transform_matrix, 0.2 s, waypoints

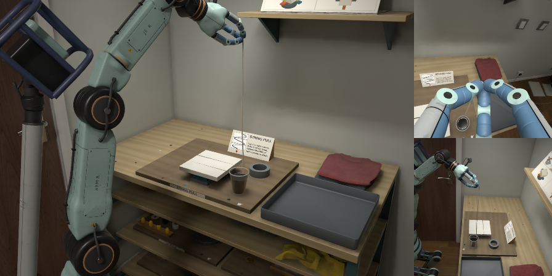R 500 -139 1355, 80 -33 -50, -49 -84 -23, 1, tips 0 -8 149, 8 4 149, -6 5 148. Base. Camera -489 -724 1489, 75 54 -37, 58 -82 -2
matrix: 0.345 -0.489 0.801 0.500 -0.426 -0.842 -0.330 -0.139 0.836 -0.228 -0.499 1.355; gripper: 0.001; thumb: 0.000 -0.008 0.149; index: 0.008 0.004 0.149; middle: -0.006 0.005 0.148
base: 0.000 0.000 0.000

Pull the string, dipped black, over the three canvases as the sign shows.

gripper: 0.000; thumb: 0.000 0.002 0.144; index: -0.004 -0.003 0.143; middle: 0.003 -0.002 0.142
